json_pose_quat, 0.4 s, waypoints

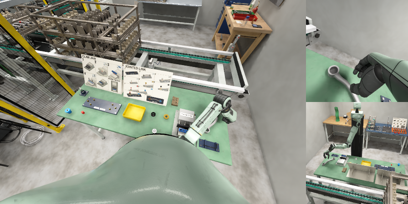R 534 -444 957, 18 2 -98, -24 -97 -6, 31, tips 20 31 149, 31 81 150, 8 81 150, -13 49 80. Base. Camera 101 10 1674, 57 8 -82, 14 -99 0
{"arm": {"position": [0.534, -0.444, 0.957], "rotation": [0.019, -0.988, 0.125, -0.086], "gripper": 0.031, "thumb": [0.020, 0.031, 0.149], "index": [0.031, 0.081, 0.150], "middle": [0.008, 0.081, 0.150], "ring": [-0.013, 0.049, 0.080]}, "base": [0.000, 0.000, 0.000]}

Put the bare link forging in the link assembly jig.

{"arm": {"position": [0.533, -0.440, 0.956], "rotation": [-0.027, -0.960, 0.236, -0.146], "middle": [0.008, 0.082, 0.150], "ring": [-0.013, 0.049, 0.079]}}
